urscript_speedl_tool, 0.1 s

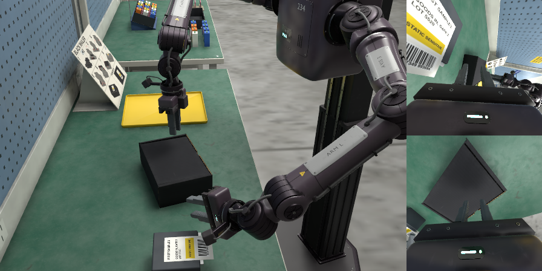R -96 655 1126, 4 100 -9, 34 7 94, 26. L -29 675 775, -65 39 65, -25 -92 30, 30. Base. Camera 806, -1 52 86, 100 1 0

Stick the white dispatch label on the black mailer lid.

speedl(in_tool([0.057, 0.021, -0.042, 0.10, 0.13, -1.17]), a=5) # right
rq_move(195) # right
speedl(in_tool([0.028, -0.077, -0.225, -0.32, 0.46, -0.36]), a=5) # left
rq_move(186) # left
set_base([0.000, 0.000, 0.00])
